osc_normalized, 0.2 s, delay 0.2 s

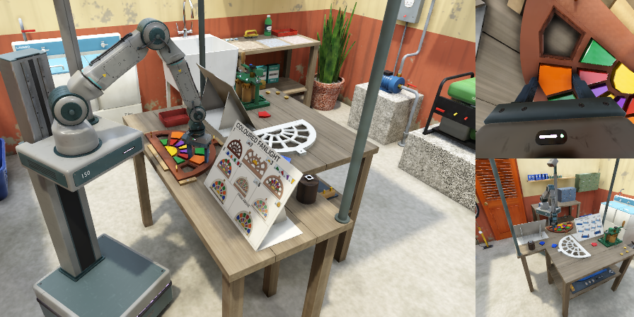R 298 401 30, 0 1 -100, -99 -16 -1, 71. Base. Camera 1133 -665 870, -43 73 -53, 85 52 3

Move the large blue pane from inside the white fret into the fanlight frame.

[-0.005, 0.001, 0.112, 0.001, 0.000, 0.236, -0.62, 0.000, 0.000, 0.000]
